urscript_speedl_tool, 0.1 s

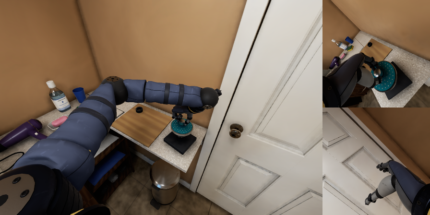R 588 125 89, 35 -2 94, 92 -18 -35, 96, tips 15 -12 123, 21 106 124, 4 106 125, -13 107 122, -28 104 102. L 103 448 471, 0 100 0, 62 0 -78, 23, tips 15 -28 124, 24 -66 125, 6 -66 125, -10 -40 66, -22 -39 60. Base. Head 33 38. Camera 598, 0 61 79, 100 0 0

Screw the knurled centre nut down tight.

speedl(in_tool([0.000, 0.000, 0.000, 0.00, 0.00, 0.00]), a=5) # right
rq_move(0) # right
set_thumb([0.000, 0.000, 0.000]) # right
set_index([0.000, 0.000, 0.000]) # right
set_middle([0.000, 0.000, 0.000]) # right
set_ring([0.000, 0.000, 0.000]) # right
set_little([0.000, 0.000, 0.000]) # right
speedl(in_tool([0.000, 0.000, 0.000, 0.00, 0.00, 0.00]), a=5) # left
rq_move(237) # left
set_thumb([0.005, -0.013, 0.000]) # left
set_index([-0.009, 0.014, -0.009]) # left
set_middle([0.000, 0.000, 0.000]) # left
set_ring([0.000, 0.000, 0.000]) # left
set_little([0.000, 0.000, 0.000]) # left
set_base([0.000, 0.000, 0.00])
set_head([0.00, 0.00])
